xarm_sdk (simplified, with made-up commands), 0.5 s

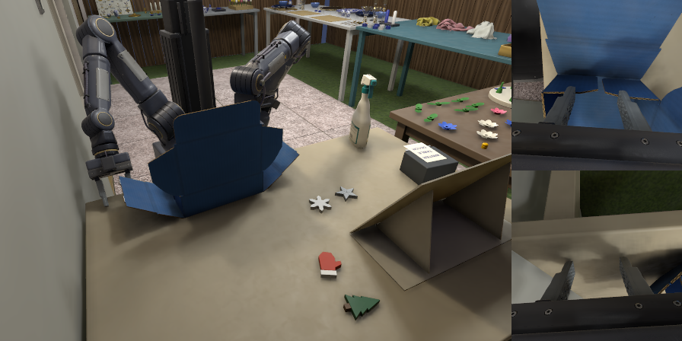R 322 -454 646, 66 -9 -74, 13 99 0, 60. L 429 -86 709, 1 -1 -100, 99 -13 1, 56. Base. Camera 1108 -508 1186, -70 45 -55, 56 83 -2
right.set_servo_cartesian([321.6, -453.6, 646.1, -179.8, 41.9, 172.4])
right.set_gripper_position(460)
left.set_servo_cartesian([428.7, -86.2, 709.4, 179.4, 0.3, 82.7])
left.set_gripper_position(434)
base.move(0.0, 0.0, 0.0)

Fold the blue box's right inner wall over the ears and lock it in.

right.set_servo_cartesian([330.4, -423.4, 680.1, -190.5, 41.4, 165.9])
left.set_servo_cartesian([430.1, -84.8, 698.6, 179.9, 0.0, 82.7])
left.set_gripper_position(446)
base.move(0.1, 0.1, 0.0)
